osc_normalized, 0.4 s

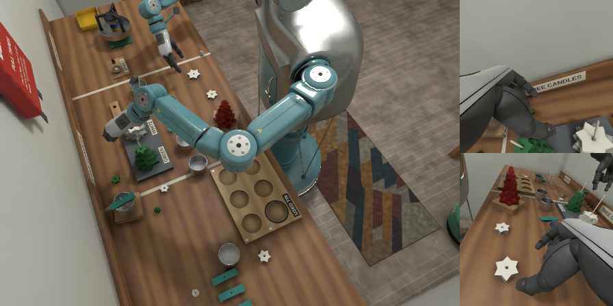R 445 -189 76, -43 12 -89, 27 96 0, 43, tips 15 7 124, 15 86 125, 6 44 74. L 681 147 156, 16 -33 -93, -90 -44 0, 39, tips 15 -10 125, 15 -83 125, 7 -43 74. Base. Camera 473 770 1017, -11 -47 -87, -97 24 0

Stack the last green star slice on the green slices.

[0.000, 0.000, 0.000, 0.000, 0.000, 0.000, 0.11, 0.000, 0.000, 0.000, 0.000, 0.000, 0.000, 0.000, 0.000, 0.000, 0.215, 0.392, -0.137, 0.121, 0.035, -0.443, 0.20, 0.000, 0.000, 0.000, 0.000, 0.000, 0.000, 0.000, 0.000, 0.000, 0.000, 0.000, 0.000]
